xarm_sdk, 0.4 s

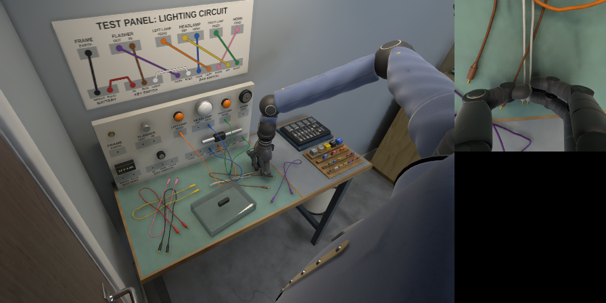R 670 -424 5, 0 0 -100, 95 -31 0, 0, tips 0 -11 152, 15 9 160, -15 10 161. Base. Camera 110 247 912, 57 -47 -68, -62 -79 3
arm.set_servo_cartesian([669.6, -424.2, 4.8, -180.0, -0.2, 71.8])
arm.set_gripper_position(0)
arm.move_thumb(0.0, -11.4, 152.3)
arm.move_index(15.2, 9.2, 160.3)
arm.move_middle(-15.2, 10.5, 160.6)
base.move(0.0, 0.0, 0.0)

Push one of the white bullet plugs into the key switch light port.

arm.set_servo_cartesian([669.9, -424.6, -2.9, -180.4, -0.4, 71.8])
arm.set_gripper_position(2)
arm.move_thumb(0.0, -12.0, 158.6)
arm.move_index(15.2, 3.1, 160.4)
arm.move_middle(-15.2, 10.1, 160.2)
base.move(0.1, 0.0, 0.0)
